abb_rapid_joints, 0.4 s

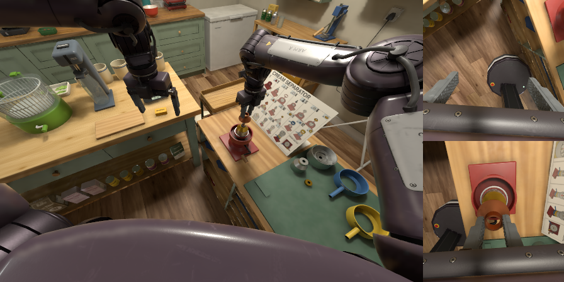R joints 107 5 -122 54 -75 32 104, 620 -89 244, 0 0 -100, 57 -82 0, 28. L joints 145 39 -131 107 -77 38 147, 462 223 373, 0 0 -100, 0 -100 0, 110. Torso joints 780. Base. Camera 130 11 692, 58 7 -81, 12 -99 0
T_ROB_R: MoveAbsJ [107.4,4.6,-122.3,53.7,-75.0,31.8,103.5], vmax, fine, tool0;
T_ROB_R: g_MoveTo 27.9;
T_ROB_L: MoveAbsJ [145.0,38.7,-131.2,107.1,-76.8,37.7,147.4], vmax, fine, tool0;
T_ROB_L: g_MoveTo 110.0;
Set_torso [780.4];
Set_base [0.0,0.0,0.0];

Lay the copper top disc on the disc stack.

T_ROB_R: MoveAbsJ [106.9,4.7,-122.3,53.7,-74.7,31.4,103.6], vmax, fine, tool0;
T_ROB_R: g_MoveTo 18.8;
Set_base [0.0,0.1,0.0];
